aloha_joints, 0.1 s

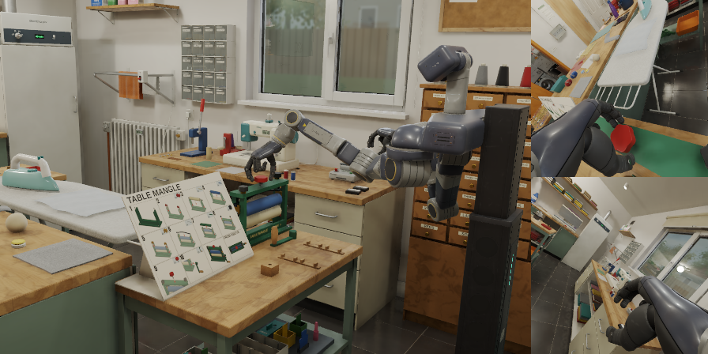R joints 65 37 -27 127 26 -84 7, 461 -419 281, 55 -20 -81, 76 -28 58, 40, tips 15 19 124, 24 74 125, 6 74 125, -10 41 66, -22 39 59. L joints -40 82 52 52 -83 -85 39, 659 101 221, 0 0 -100, -70 -71 0, 52, tips 15 -13 124, 24 -80 125, 7 -81 125, -10 -41 66, -22 -40 59. Torso joints 553. Base. Camera -434 1604 644, 57 -79 -22, -81 -59 3
[-0.705, 1.439, 0.912, 0.902, -1.445, -1.482, 0.685, 0.54, 0.015, -0.013, 0.124, 0.024, -0.080, 0.125, 0.007, -0.081, 0.125, -0.010, -0.041, 0.066, -0.022, -0.040, 0.059, 1.126, 0.654, -0.466, 2.223, 0.450, -1.471, 0.120, 0.41, 0.015, 0.019, 0.124, 0.024, 0.074, 0.125, 0.006, 0.074, 0.125, -0.010, 0.041, 0.066, -0.022, 0.039, 0.059, 0.553, 0.000, 0.000, 0.000]

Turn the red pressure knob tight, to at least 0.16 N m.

[-0.704, 1.439, 0.913, 0.901, -1.443, -1.481, 0.682, 0.46, 0.015, -0.020, 0.124, 0.024, -0.073, 0.125, 0.007, -0.074, 0.125, -0.010, -0.041, 0.066, -0.021, -0.040, 0.058, 1.126, 0.654, -0.466, 2.223, 0.450, -1.471, 0.119, 0.41, 0.015, 0.019, 0.124, 0.024, 0.074, 0.125, 0.006, 0.074, 0.125, -0.010, 0.041, 0.066, -0.022, 0.039, 0.059, 0.553, 0.000, 0.000, 0.000]
